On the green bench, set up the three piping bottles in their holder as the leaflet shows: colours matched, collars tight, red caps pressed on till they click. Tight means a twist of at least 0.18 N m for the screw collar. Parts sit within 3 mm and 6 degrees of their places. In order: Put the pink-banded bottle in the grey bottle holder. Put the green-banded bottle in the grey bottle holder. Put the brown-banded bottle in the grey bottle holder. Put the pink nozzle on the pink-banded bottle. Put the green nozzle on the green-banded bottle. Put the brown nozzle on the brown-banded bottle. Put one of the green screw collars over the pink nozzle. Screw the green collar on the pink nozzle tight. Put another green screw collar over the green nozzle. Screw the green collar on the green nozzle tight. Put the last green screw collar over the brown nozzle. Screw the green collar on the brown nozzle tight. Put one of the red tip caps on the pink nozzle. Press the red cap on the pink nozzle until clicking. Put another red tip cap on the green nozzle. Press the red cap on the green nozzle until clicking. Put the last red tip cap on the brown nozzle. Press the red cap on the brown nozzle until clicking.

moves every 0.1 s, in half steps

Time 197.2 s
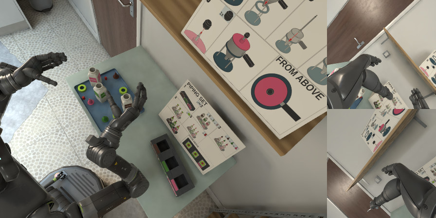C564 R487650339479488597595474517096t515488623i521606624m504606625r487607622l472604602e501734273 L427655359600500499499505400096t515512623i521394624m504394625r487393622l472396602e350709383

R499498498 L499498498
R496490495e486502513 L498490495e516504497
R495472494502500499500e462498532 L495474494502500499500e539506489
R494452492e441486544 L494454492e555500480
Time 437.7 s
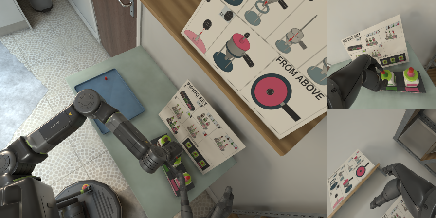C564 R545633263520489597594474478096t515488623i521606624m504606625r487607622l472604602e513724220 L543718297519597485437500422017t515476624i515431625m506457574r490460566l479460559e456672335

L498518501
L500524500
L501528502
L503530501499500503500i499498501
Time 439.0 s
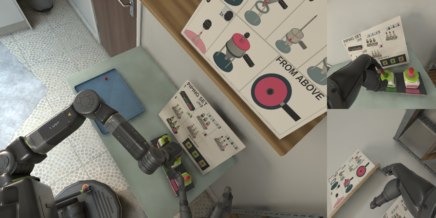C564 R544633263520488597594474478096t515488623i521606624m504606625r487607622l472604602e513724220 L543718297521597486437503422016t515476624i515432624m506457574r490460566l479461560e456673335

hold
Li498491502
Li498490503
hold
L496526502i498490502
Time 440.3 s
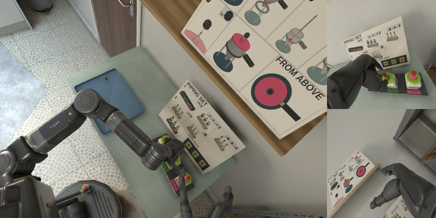C564 R545633263520489597594474478096t515488623i521606624m504606625r487607622l472604602e514724220 L544716300519597485437500422018t515476624i515428626m506457574r490460566l479461560e456673335

L509522516e503510501
L506524508e501510502
L502522504e501510502
L498518501e501508502
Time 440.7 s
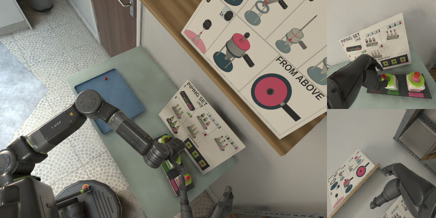C564 R545633263520489597594474478096t515488623i521606624m504606625r487607622l472604602e513724220 L546721301519597485437500422017t515476624i515430626m506457574r490460566l479461560e456675335

L497510499
hold
hold
L497498499
Lt500499500i500504500
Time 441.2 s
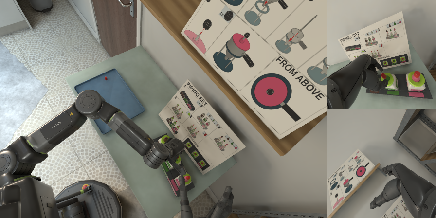C564 R545633263520489597594474478096t515488623i521606624m504606625r487607622l472604602e513724220 L546722301519597485437500422017t515476624i515431626m506457574r490460566l479461560e456675335

Lt499495500i500507500
Li500507500
Lt500495500i501507500
Lt500495500i501507500
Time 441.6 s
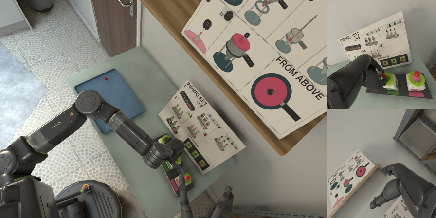C564 R545633263520489597594474478096t515488623i521606624m504606625r487607622l472604602e513724220 L546722301519597485437500422008t515471624i516439626m506457574r490460566l479461560e456675335

Lt500496500i501507500
Lt500495500i501507500
Lt500498499i500504498
Lt501493498i501508497m500500498r500500498l500499498
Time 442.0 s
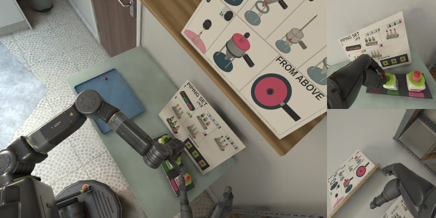C564 R545633263520489597594474478096t515488623i521606624m504606625r487607622l472604602e513724220 L546722301519597485437500422004t515469625i516443626m506457574r490460566l479461560e456675335

Lt501490497i501510496m500500497r500500497l501500497
Li501509497m500500497r500500497l501499497
L497494499t501490497i502510497m500500497r500500497l501499497
L497488499m500500497r500500497
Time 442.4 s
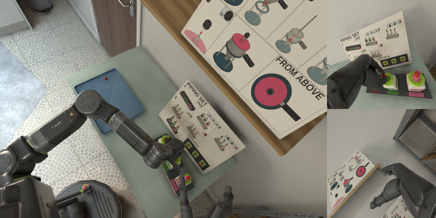C564 R545633263520489597594474478096t515488623i521606624m504606625r487607622l472604602e513724220 L546722301519597485437500422003t515468624i516444626m506456570r490460562l479460556e456675335

L497484499m500500497r500500497l500500498
L499484498m500500497r500500497l500500498
L499488498
Lt501491498m500500497r500499497l500499498
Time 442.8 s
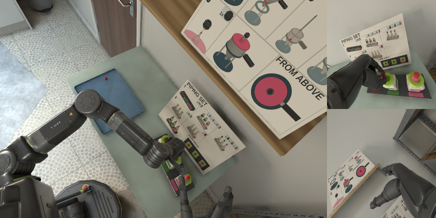C564 R545633263520489597594474478096t515488623i521606624m504606625r487607622l472604602e513724220 L546719301519597485437500422003t515468624i517444626m506456567r490460559l479460553e456674335

hold
Lm500500497l500499498
Lm500499498r500499499
L498500501
L498506501
